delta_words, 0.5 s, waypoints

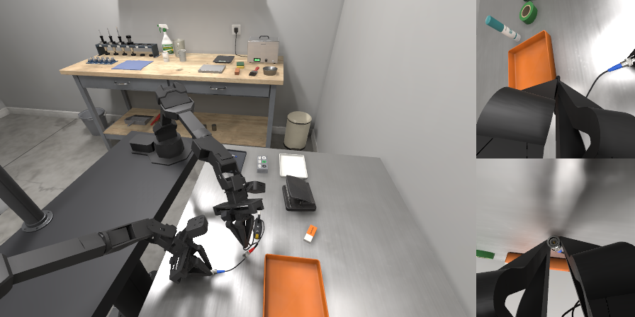R -84 610 277, 70 70 -16, -7 29 95, 13. L 15 514 301, 26 73 -63, -68 60 42, 1. Camera 1478, -1 63 78, 100 1 0

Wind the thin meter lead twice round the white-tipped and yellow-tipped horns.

R right 0 tipaway 0 close 10 L left 1 down 61 near 20 tipaway 4 cw 13 tipright 5 close 1
